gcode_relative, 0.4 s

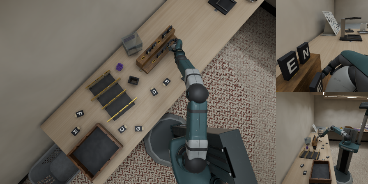R -85 -772 93, 38 -60 -70, -83 -56 4, 22, tips 15 21 124, 15 71 126, 7 45 64. Base. Camera 291 -248 1221, -4 -18 -98, -97 23 0

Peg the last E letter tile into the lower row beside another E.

G91 G1 X-0.5 Y-0.2 Z-11.6 A-0.2 B0.1 C0.4 S7.2
M100 (thumb) -0.9 -1.3 0.2
M100 (index) -0.9 1.1 0.4
